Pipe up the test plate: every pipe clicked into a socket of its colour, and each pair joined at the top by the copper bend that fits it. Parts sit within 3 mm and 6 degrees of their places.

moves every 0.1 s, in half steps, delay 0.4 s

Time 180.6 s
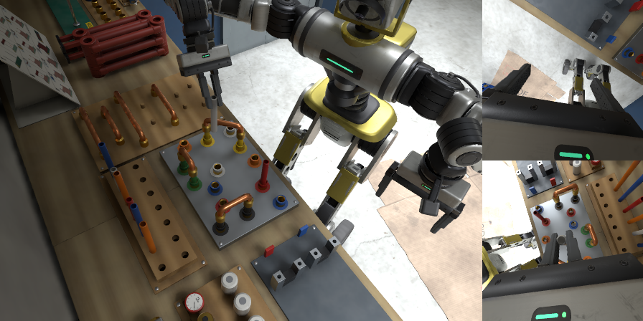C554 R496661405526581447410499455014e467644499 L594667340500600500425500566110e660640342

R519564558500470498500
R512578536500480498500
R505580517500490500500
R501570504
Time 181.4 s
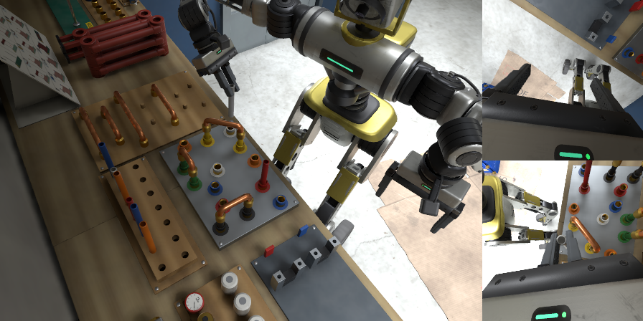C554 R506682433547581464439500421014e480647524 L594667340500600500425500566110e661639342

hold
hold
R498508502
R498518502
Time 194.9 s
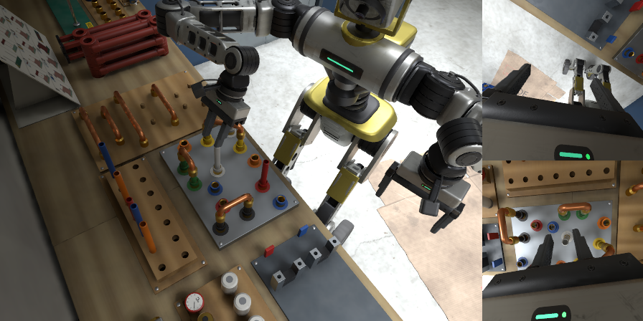C554 R490679393469591473434500575036e465643465 L594667340500600500425500566110e660640342

R416500430500508502500
R416508432500508502500
R418518432498508502500
R419530435498508502500
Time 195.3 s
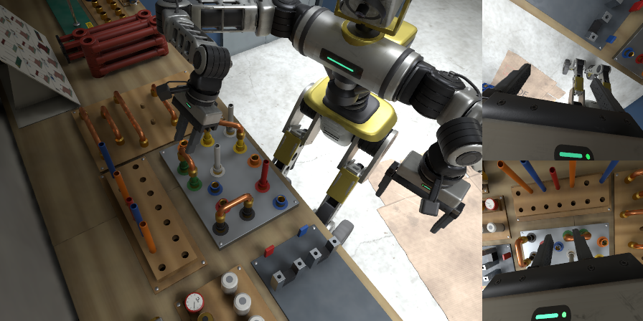C554 R473673379469592475438500579036e467640459 L594667340500600500425500566110e661639342

R425542439500506502500
R439550452500506502500
R457556465
R477548480498502502500
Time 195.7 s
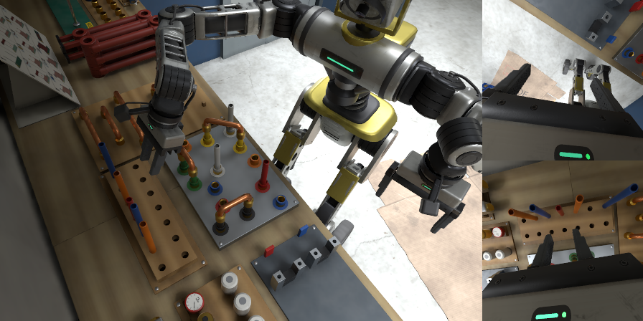C554 R455676365467592477443500582036e470642448 L594667340500600500425500566110e661639342

R491532491
R498516498
hold
hold
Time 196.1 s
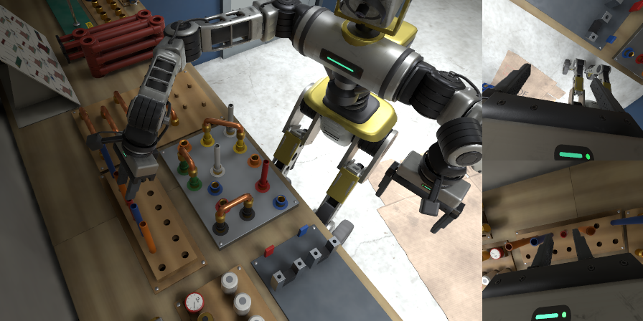C554 R445687358466592478446500584036e474646441 L594667340500600500425500566110e661639342

hold
R500528500
R500552500
R500558500
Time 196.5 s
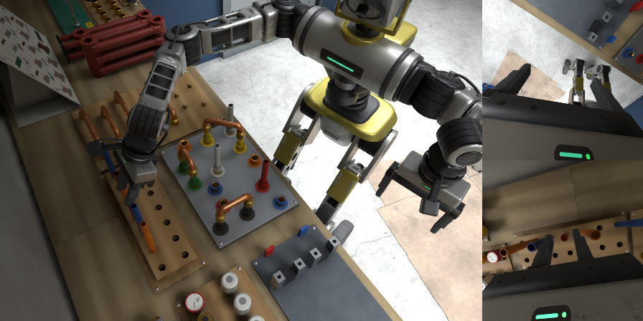C554 R445688357466591478446500584036e474647441 L594667340500600500425500566110e661639342

R500542500
R500524500
hold
hold
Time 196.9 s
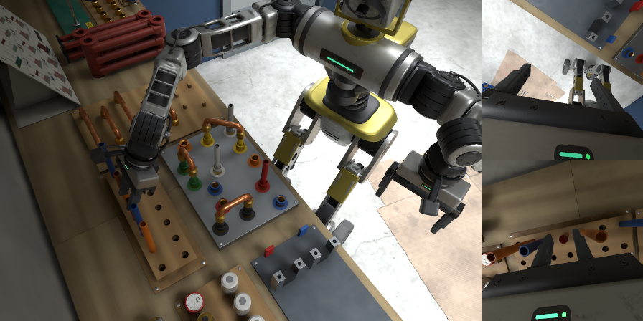C554 R445697357466591478446500584036e474651441 L594667340500600500425500566110e661639342

R500500500500502500464
hold
R500500500
hold
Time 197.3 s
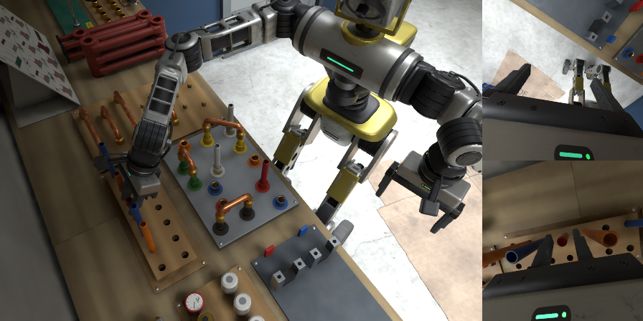C554 R445700357466591478446500584036e474652441 L594667340500600500425500566110e661639342

hold
hold
hold
hold
R500494500
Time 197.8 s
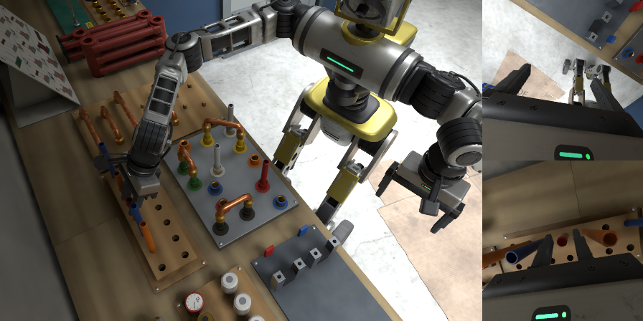C554 R445700357466591478446500584036e474652441 L594667340500600500425500566110e661639342

R500472500
R502450500
R510440504500498500500
R521440505500496500500
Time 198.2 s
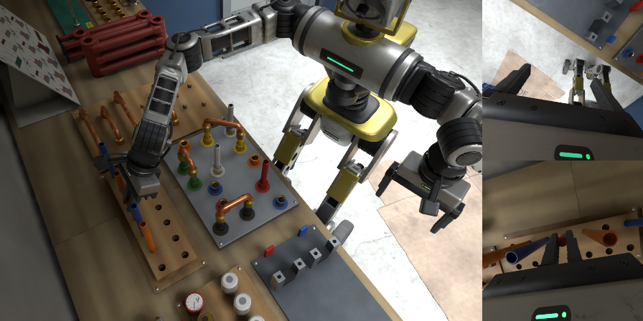C554 R445700357466591478446500584014e474652441 L594667340500600500425500566110e661639342

R551448510502494500500
R581456515502492500500
R596468519500492500500
R600480522500492498500
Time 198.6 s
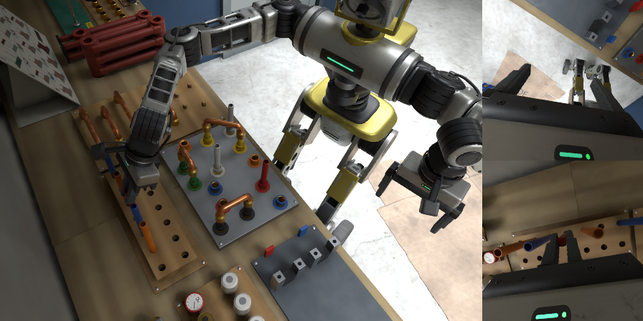C554 R447688358466591477445500584014e473647442 L594667340500600500425500566110e661639342

R604490522500492498500e497488508
R606496521500492498500
R606504521502490500500
R602514520502490500500
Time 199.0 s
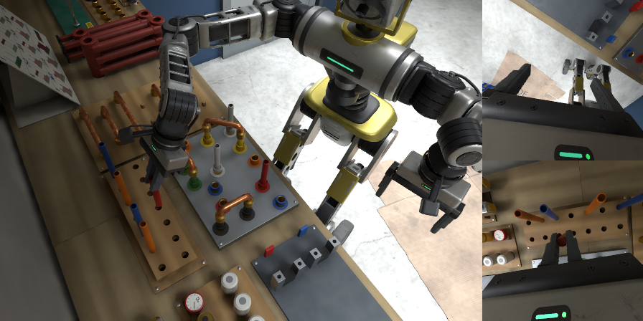C554 R463681361467591475441500581014e472644444 L594667340500600500425500566110e661639342

R590524518500492498500
R574530516500494498500
R547532509
R522528503500496500500
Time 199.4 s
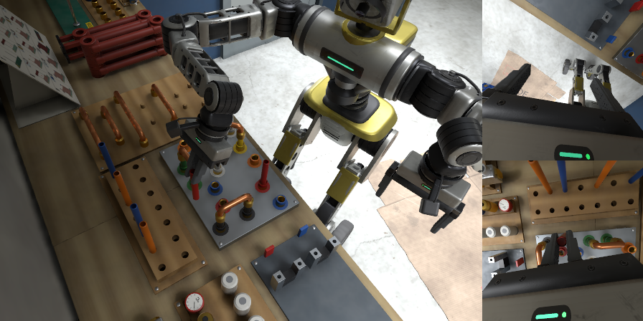C554 R486681365468591474436500576014e472642444 L594667340500600500425500566110e661639342

R508518501
hold
hold
hold
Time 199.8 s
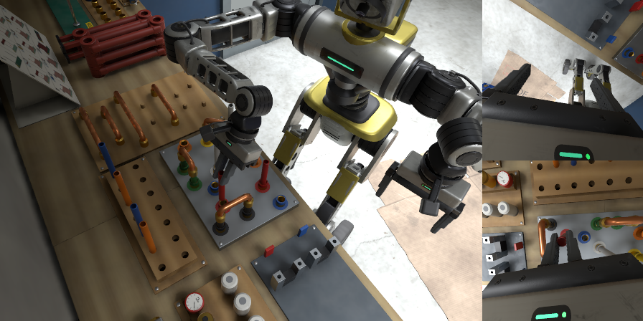C554 R500687368470591472432500574014e474646441 L594667340500600500425500566110e661639342

R498508500
R498516500
R498522500
R500526500
R500528500
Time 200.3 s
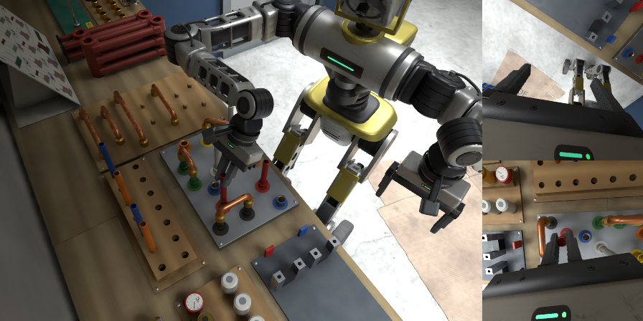C554 R500689368470591472432500573014e473647441 L594667340500600500425500566110e661639342

R500532500
R500534500
R500530500
R500534500
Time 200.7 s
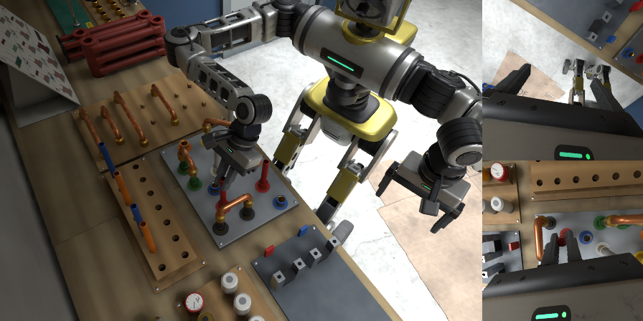C554 R500694368470591472432500573014e473649442 L594666340500600500425500566110e661639342

R500544500502500498500
R498546500
R498542500
R498528500
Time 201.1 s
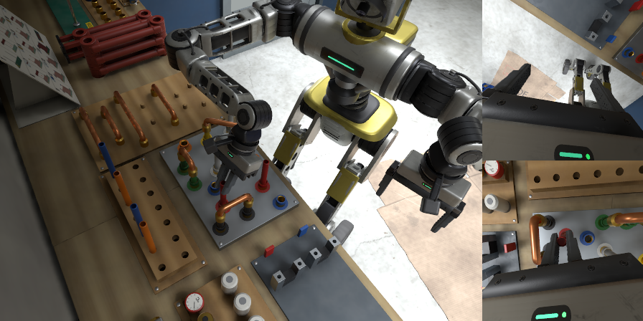C554 R500697368469591471432500573014e473651442 L594666340500600500425500566110e661639342

R498514500
R498502500
R500494500
R500492500
hold
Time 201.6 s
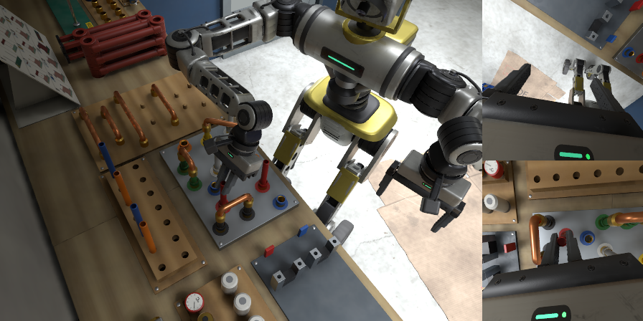C554 R500697368470591472432500574014e473651441 L594667340500600500425500566110e661639342

hold
R500496500500500500522
R500498500
hold
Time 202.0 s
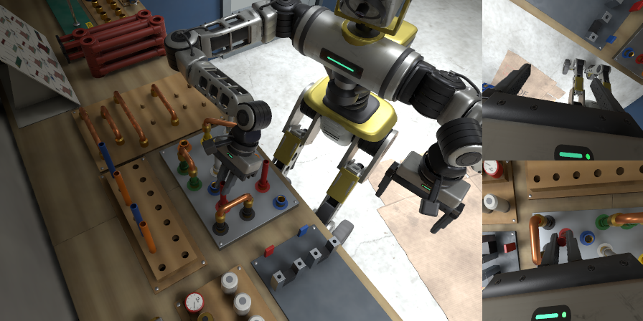C554 R500697368470591472432500573014e473651442 L594667340500600500425500566110e661639342

R500498500
R500476500
R500450500
R500430502
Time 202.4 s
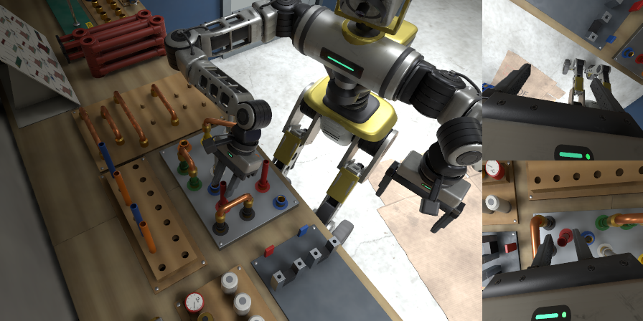C554 R499696368470591472432500574036e473651442 L594666340500600500425500566110e661639342

R497424504
R482440513502492498500
R463464529505484497500
R443484544507474495500
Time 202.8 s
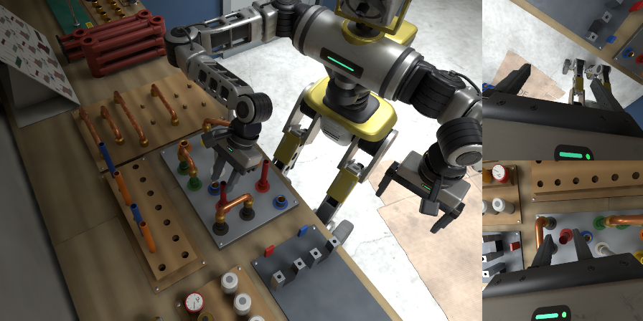C554 R499687368470591472432500573036e473646441 L594667340500600500425500566110e661639342

R430496556507468493500
R424506561509464493500
R422510561509464493500
R424514559511464496500
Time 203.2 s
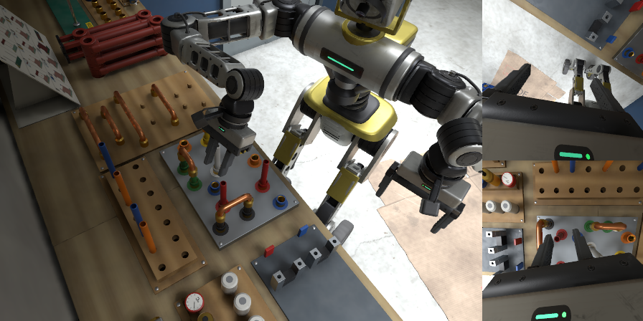C554 R492678374475593472424500565036e469643450 L594667340500600500425500566110e661639342

R424514561511464498500
R424516561511464498500
R422520561511464496500
R422522561511464498500
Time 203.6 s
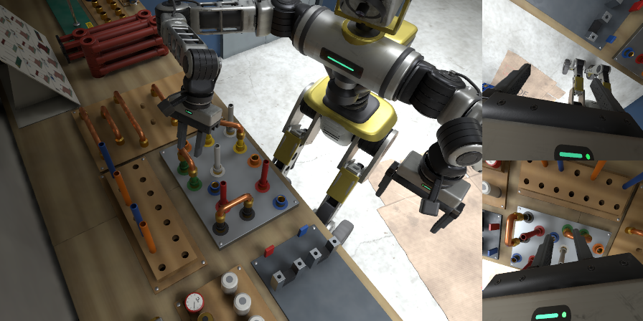C554 R478679385486595472411500546036e465645465 L594667340500600500425500566110e661639342

R423522563510464500500
R423522563510464500500
R424524561512464500500
R424526561512464502500
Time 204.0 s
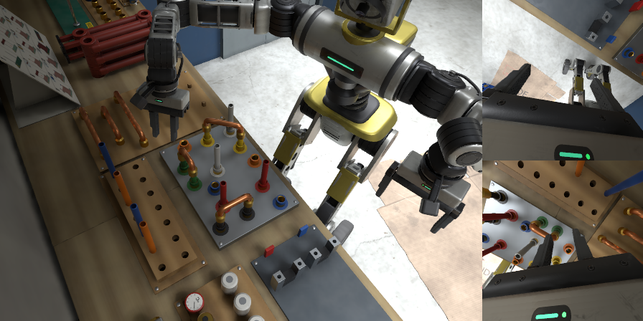C554 R462683398496597477402501522036e464648479 L594667340500600500425500566110e661639342

R424526561512464502500
R422528561510464502500
R422532561510464504500
R424534559511464506500
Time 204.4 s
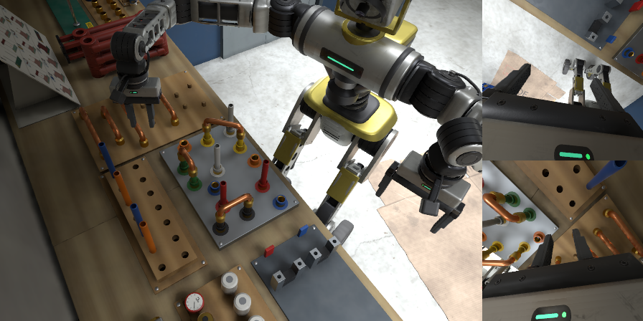C554 R443689413501599485400500492036e464649488 L594667340500600500425500566110e661639342

R426536557511464506500
R433538550509466506500
R443540544507470505500
R461536530506480503500
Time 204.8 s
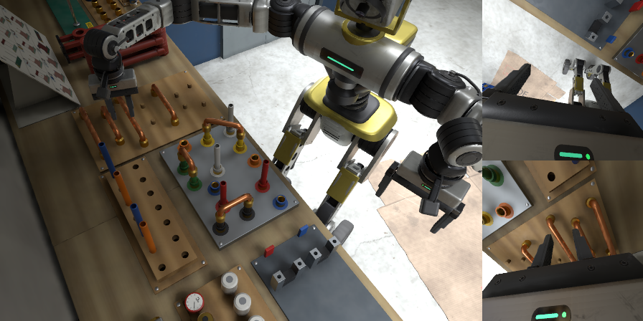C554 R427695427502600494406500466036e465650490 L594667340500600500425500566110e661639342

R479528515504490503500
R491516505502496502500
hold
R500500500
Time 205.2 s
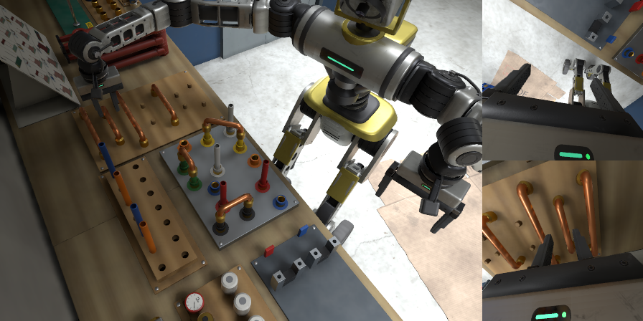C554 R415703435501600499414500449036e464652488 L594667340500600500425500566110e661639342

hold
R500504500
R500522500
R500544500
R502548500
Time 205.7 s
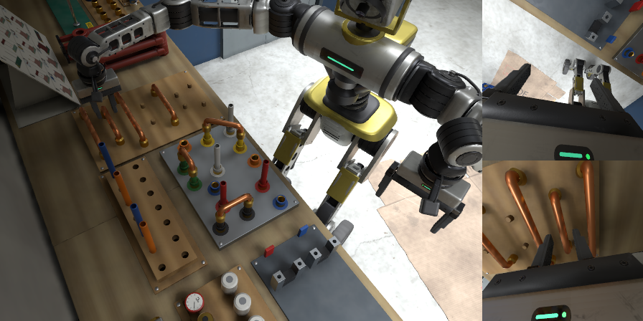C554 R414705437500600500416500446036e464653488 L594667340500600500425500566110e661639342

R502538500
R500520500
hold
hold
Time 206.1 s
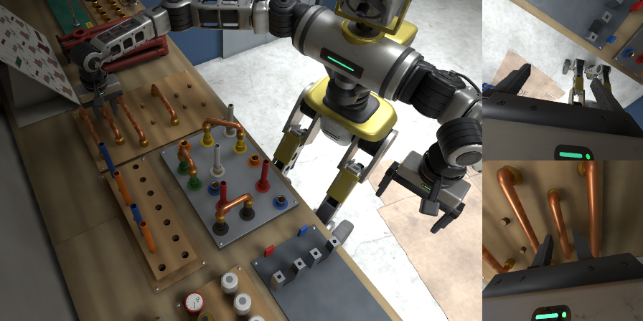C554 R414713437500600500416500446036e465655488 L594667340500600500425500566110e661639342

R500500498500500500464
hold
hold
hold
hold
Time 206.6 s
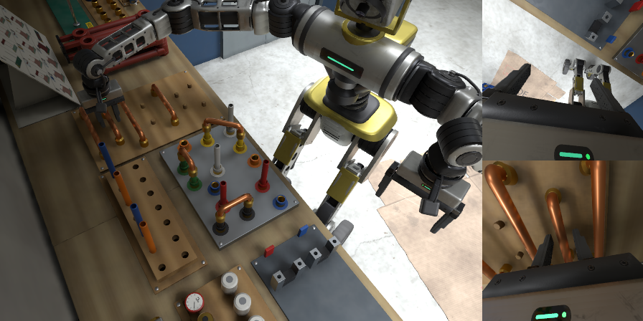C554 R414715437500600500416500446036e465656487 L594667340500600500425500566110e661639342

hold
R500494500
R500474500e498486502
R502450498e499478506
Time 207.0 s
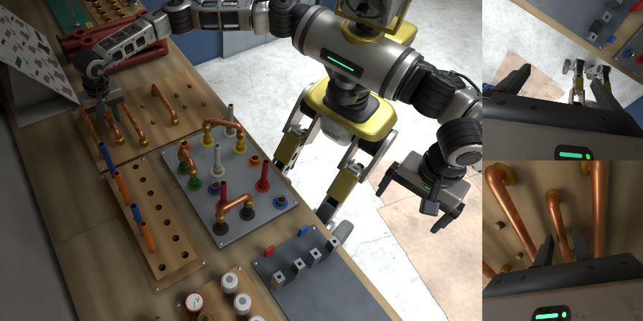C554 R414715436500600500416500446018e465656487 L594667340500600500425500566110e661639342

R515440492500506500500e499476508
R531442483500514500500
R551450472500526500500
R567454462500534500500
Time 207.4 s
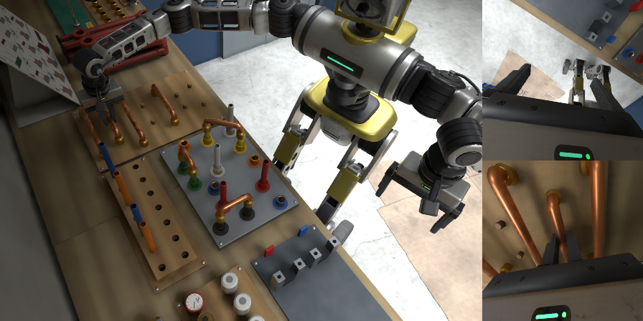C554 R414712436500600500416500446014e464654488 L594667340500600500425500566110e661640342

R576460455500536500500
R580464454498536498500
R580466452498538498500
R580468452500538498500
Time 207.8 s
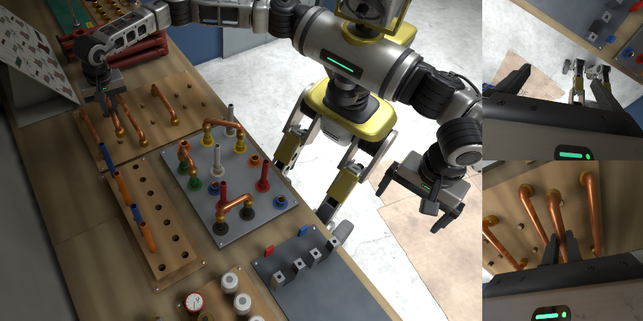C554 R420701433500600500411500455014e464651490 L594667340500600500425500566110e661640342

R582470452500538500500
R582472454500538500500
R582474452500536500500
R580476452500536498500e499488457
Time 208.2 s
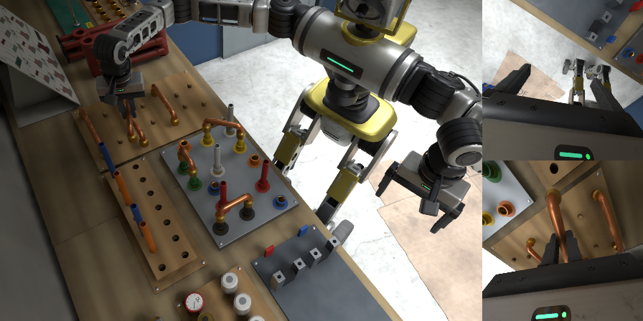C554 R439692422500600500401500484014e464649488 L594667340500600500425500566110e661640342

R582476452500538498500e499486453
R582476452500538500500e502486450
R582478452500538500500e504486448
R582480452500538500500e507478444 Le500502500
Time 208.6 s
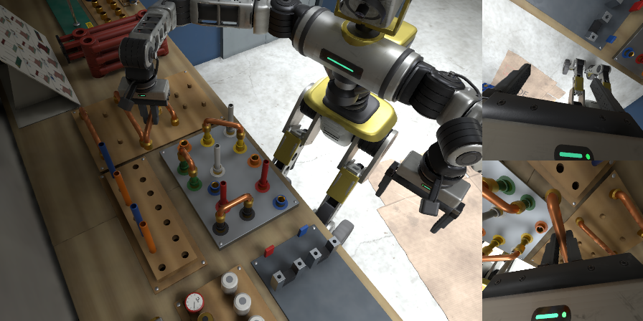C554 R454687413499600500400499508014e464648483 L594667340500600500425500566110e661640342

R582480452500538500500e509470445
R584482453498536500500e514470439
R585486451498536498500
R583486450500538498500
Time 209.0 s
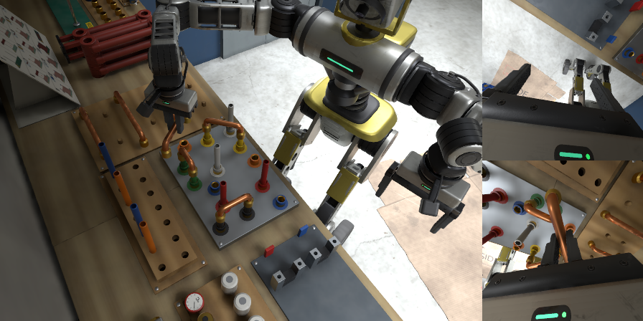C554 R474682401500600500408500538014e464644469 L594667340500600500425500566110e660640342

R583486450500538500500
R582492452500538500500
R578500456500534500500
R567506462500530500500
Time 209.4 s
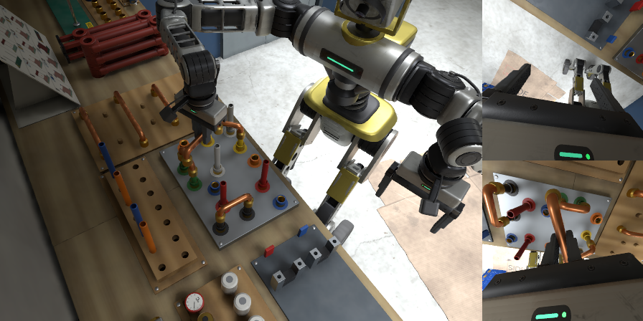C554 R490679392500600500419500559014e467640459 L594667340500600500425500566110e661639342

R547512473498520500500
R527516484498512500500
R511512494
hold
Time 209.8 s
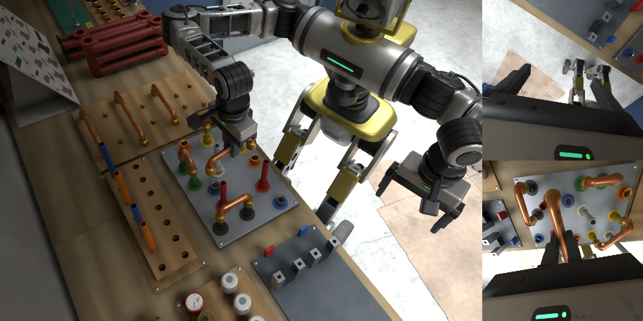C554 R509678381500600501440499580014e475637441 L594667340500600500425500566110e661639342

hold
hold
R498508500
R498518500
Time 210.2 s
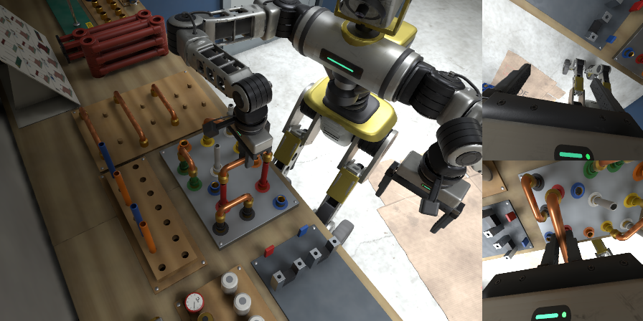C554 R514680378500600500446500584014e476637438 L594667340500600500425500566110e661639342

R498522502
R500520502
R500518500
R500518500
R500518500
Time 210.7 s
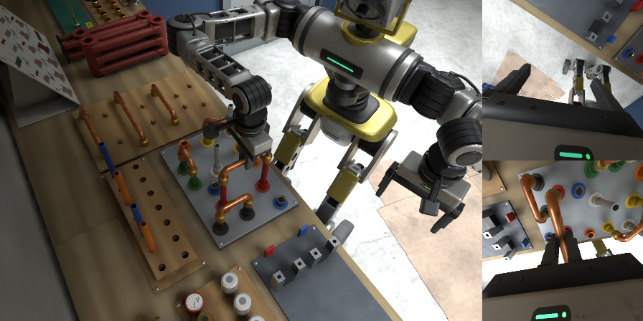C554 R514683378500600500446500584014e476639438 L594667340500600500425500566110e661639342

R500516500
hold
R500508500
hold
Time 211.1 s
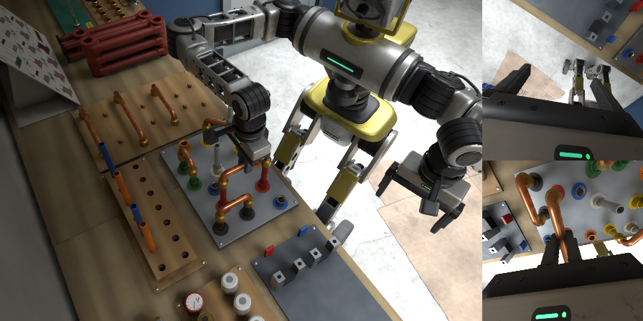C554 R514687378500600500446500584014e476641438 L594667340500600500425500566110e661639342

hold
R500504500500498500522
R500500500
R500498500500500500500
R500490500
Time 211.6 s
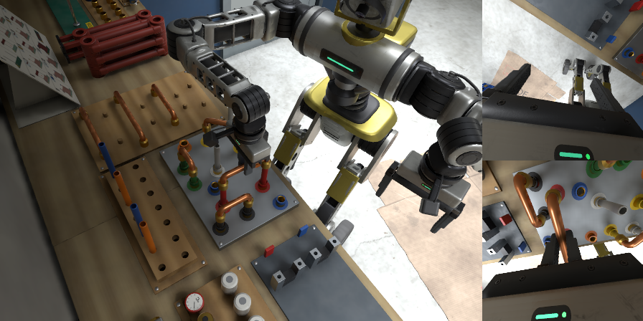C554 R514688378500600500446500584014e476641438 L594667340500600500425500566110e661639342

R500470500
R500452502
R492448511500494500500
R482456523500486500500
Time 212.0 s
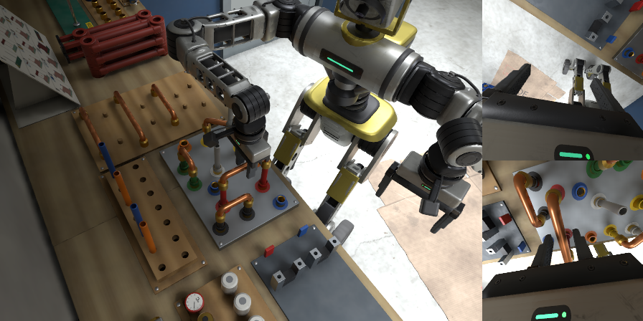C554 R514688378500600500446500584036e476641438 L594667340500600500425500566110e661639342

R465472543500476500500
R452488559500468500500
R447502569500464500500
R447508569502464500500
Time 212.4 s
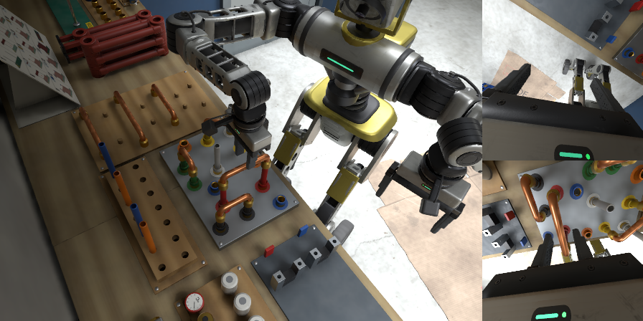C554 R512677380500600500442500581036e475636441 L594667340500600500425500566110e661639342

R447512569502464500500
R447516569500464500500
R447520569500464500500
R447520567502464500500
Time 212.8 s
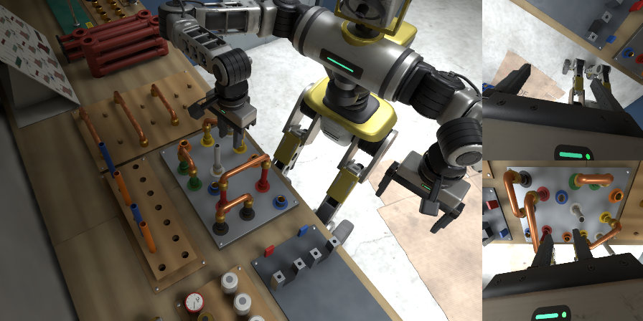C554 R501676394500600500423500564036e468638456 L594667340500600500425500566110e661639342

R447522565502464500500
R449522567500464500500
R449524567500462500500
R447524567500462500500
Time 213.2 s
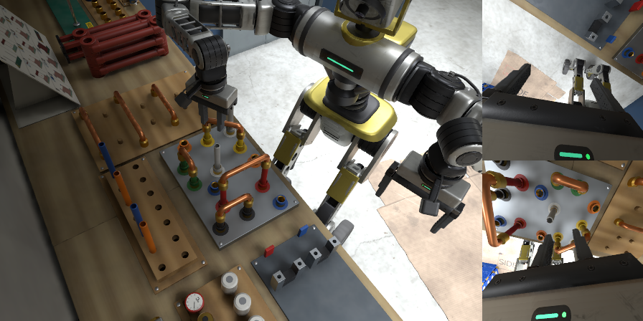C554 R490680408500600500409500542036e464643474 L594667340500600500425500566110e661639342

R447526565502464500500
R449528565502464500500
R449528565500462500500
R449528565500462500500
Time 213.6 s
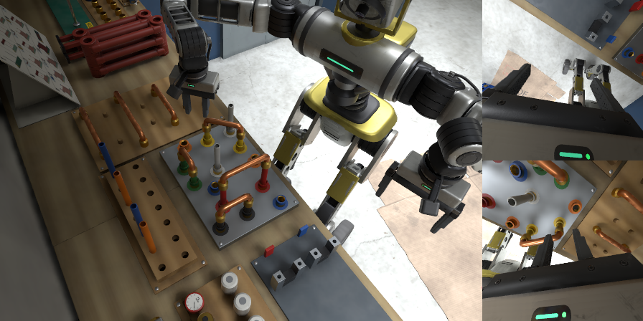C554 R479685423500600499401500516036e465647492 L594667340500600500425500566110e661639342

R449530565500464500500
R449532565500464500500
R449532565500462500500
R452532563500462502500
